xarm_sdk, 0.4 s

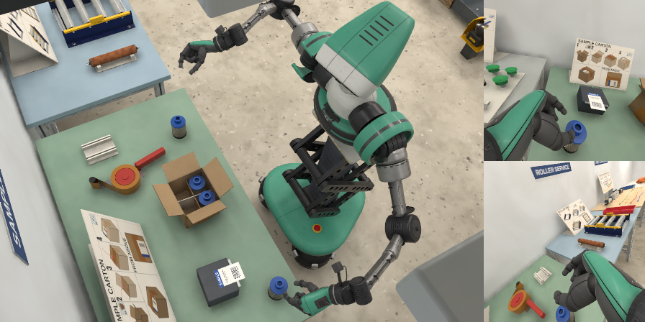R 507 -381 319, 73 35 -58, 43 -90 -1, 20, tips 15 22 124, 15 71 125, 7 44 75, -10 40 66, -21 39 60. L 534 461 151, 21 -69 -70, -96 -28 -1, 21, tips 15 -22 125, 15 -71 126, 7 -43 74, -10 -40 66, -21 -39 60. Base. Camera 913 703 1577, -27 -44 -86, -88 46 5
right.set_servo_cartesian([506.7, -380.6, 319.4, -179.1, -54.5, 24.4])
right.set_gripper_position(180)
right.move_thumb(14.8, 22.3, 124.3)
right.move_index(14.9, 71.4, 125.1)
right.move_middle(6.6, 43.7, 74.5)
right.move_ring(-9.8, 40.4, 66.1)
right.move_little(-21.0, 38.6, 59.5)
left.set_servo_cartesian([534.0, 460.5, 151.1, -178.8, -46.0, -74.7])
left.set_gripper_position(182)
left.move_thumb(15.1, -21.9, 124.5)
left.move_index(15.3, -71.5, 125.6)
left.move_middle(6.6, -43.4, 73.7)
left.move_ring(-9.8, -40.2, 66.2)
left.move_little(-21.1, -38.8, 60.0)
base.move(0.0, 0.0, 0.0)

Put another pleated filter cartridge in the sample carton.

right.set_servo_cartesian([506.8, -380.7, 319.4, -179.1, -54.5, 24.4])
right.move_thumb(14.9, 22.1, 124.4)
right.move_index(14.8, 71.1, 125.1)
right.move_middle(6.5, 43.8, 74.8)
right.move_ring(-9.9, 40.4, 66.3)
right.move_little(-20.7, 38.7, 59.5)
left.set_servo_cartesian([540.2, 444.4, 133.5, -178.9, -45.8, -74.7])
left.set_gripper_position(256)
left.move_thumb(15.1, -15.9, 124.5)
left.move_index(15.3, -77.5, 125.7)
left.move_middle(6.6, -43.5, 73.9)
left.move_ring(-9.9, -40.4, 66.2)
left.move_little(-20.9, -38.7, 60.0)
